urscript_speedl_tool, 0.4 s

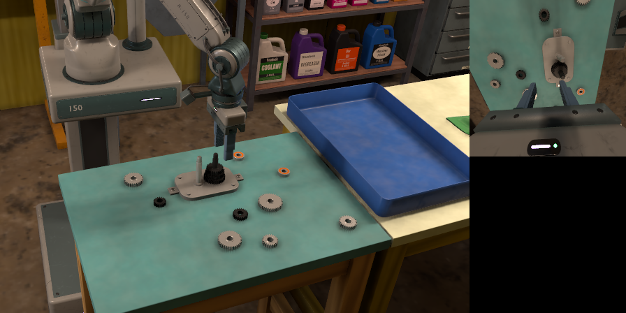R 25 746 1077, 1 100 0, -39 0 92, 47. Base. Camera 1676, 4 58 81, 100 -7 0

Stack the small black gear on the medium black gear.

speedl(in_tool([-0.016, -0.157, 0.129, 0.00, 0.00, 0.00]), a=5)
rq_move(146)
set_base([0.000, 0.000, 0.000])
